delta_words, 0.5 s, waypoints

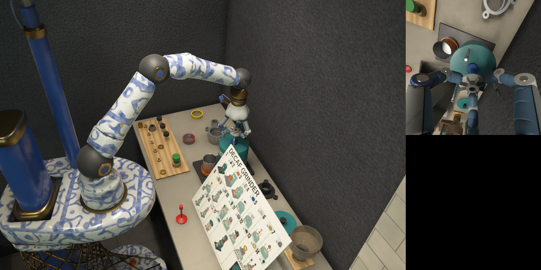R 149 951 1069, 1 100 -1, 98 -1 18, 39, tips 0 -29 132, 23 13 132, -23 13 133. Base. Camera 1957, 1 67 74, 100 -2 0

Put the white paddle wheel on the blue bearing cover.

R left 1 down 31 tipaway 0 close 15t500506498i492495496m511494494 B500500500
